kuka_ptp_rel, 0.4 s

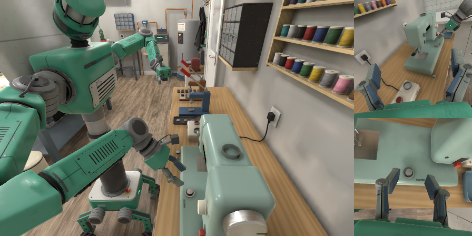R joints 69 75 94 139 31 75 83, 449 -369 160, 66 -12 -74, -17 -99 0, 50. L joints 119 59 46 140 -51 20 139, 416 104 333, 45 -88 -14, -89 -46 -2, 116. Torso joints 344. Camera 440 -730 605, 0 85 -52, 100 -1 -1

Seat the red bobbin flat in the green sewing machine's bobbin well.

END
